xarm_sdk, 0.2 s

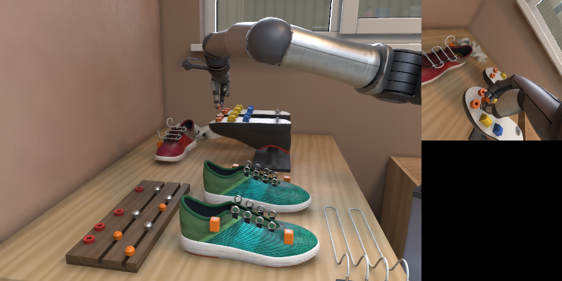R 103 -659 201, 0 1 -100, -83 -55 0, 10, tips 14 28 105, 20 51 105, 5 50 105, -9 36 47. Base. Camera 855 111 382, -66 -70 -27, -73 68 0
arm.set_servo_cartesian([102.8, -659.3, 200.7, -179.7, 0.2, -56.6])
arm.set_gripper_position(105)
arm.move_thumb(13.7, 27.8, 104.7)
arm.move_index(20.1, 51.2, 104.8)
arm.move_middle(5.2, 49.5, 105.4)
arm.move_ring(-8.6, 35.8, 47.1)
base.move(0.0, 0.0, 0.0)

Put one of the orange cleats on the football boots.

arm.set_servo_cartesian([99.3, -660.1, 193.7, -180.0, 0.1, -56.6])
arm.set_gripper_position(0)
arm.move_thumb(14.8, 38.9, 101.3)
arm.move_index(19.2, 46.3, 103.2)
arm.move_middle(5.0, 44.3, 103.2)
base.move(-0.1, -0.1, 0.0)
